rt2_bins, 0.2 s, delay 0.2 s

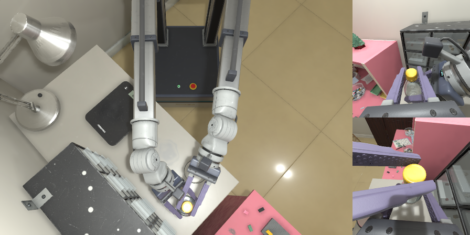R 945 -31 130, 50 47 -73, 68 -73 0, 58. L 943 -35 218, 85 -39 -36, -41 -91 1, 32. Camera 903 -62 974, -28 0 -96, 0 100 0

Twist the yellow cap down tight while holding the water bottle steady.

0 128 128 128 128 128 128 105 128 128 128 128 128 128 197
